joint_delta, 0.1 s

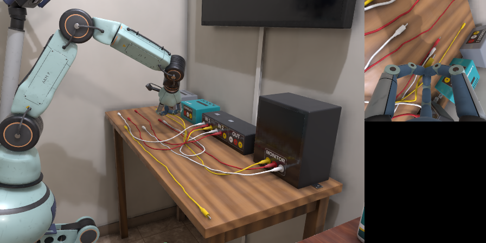R joints 9 13 94 41 65 -47, 527 68 74, 11 56 -82, 93 23 28, 1, tips 0 -9 133, 5 3 131, -6 7 133. Torso joints 24. Base. Camera 45 -1046 436, 42 85 -31, 90 -44 1

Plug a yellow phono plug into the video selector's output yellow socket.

R563475542539443544499t500511492i489494491m513488486 B500500500
